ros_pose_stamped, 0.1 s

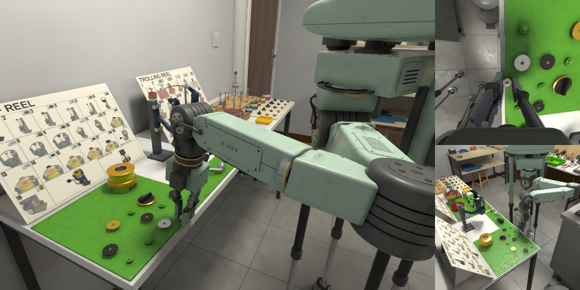R 609 -108 26, 8 -12 -99, 55 -82 14, 16. Base. Camera 791 367 431, -46 -79 -41, -87 50 1
pose: {position: {x: 0.6093, y: -0.1084, z: 0.0265}, orientation: {x: 0.955, y: 0.289, z: 0.021, w: 0.067}}
gripper: {position: 0.0159}
base: {forward: 0.0000, left: 0.0000, turn_left: 0.000}

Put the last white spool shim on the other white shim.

pose: {position: {x: 0.6096, y: -0.1089, z: 0.0305}, orientation: {x: 0.955, y: 0.289, z: 0.021, w: 0.067}}
gripper: {position: 0.0146}
base: {forward: 0.0000, left: -0.0002, turn_left: 0.000}
